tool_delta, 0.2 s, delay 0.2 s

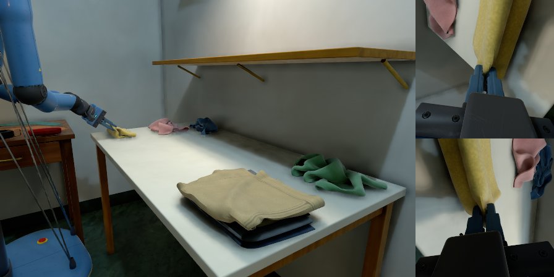R -489 287 1357, 66 62 42, 52 -78 34, 9. L -566 287 1476, 66 62 42, -53 78 -34, 9. Base. Camera 350, 0 25 97, 100 0 0

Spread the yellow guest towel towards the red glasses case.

R500472497495500500496 L500527497506499500496 B500500500
